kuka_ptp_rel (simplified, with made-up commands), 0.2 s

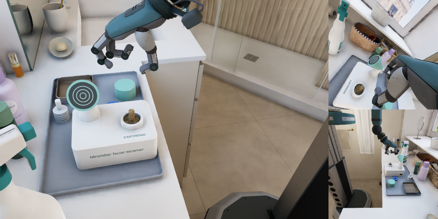R joints 7 59 122 -41 2, 527 -37 1047, 6 1 -100, 99 -14 6, 33, tips 16 14 111, 15 80 110, 6 44 74. Torso joints 976. Base. Camera 498 416 1344, -8 -75 -66, -100 7 4

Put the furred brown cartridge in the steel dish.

PTP_REL {A1 -1.48, A2 5.30, A3 -2.07, A4 -3.91, A5 -1.53}
GRIP(30.6)
SET_thumb({thumb_x -1.4, thumb_y -3.6, thumb_z 3.4})
SET_index({index_x -0.1, index_y -1.5, index_z -3.7})
SET_middle({middle_x 0.0, middle_y -1.0, middle_z 0.1})
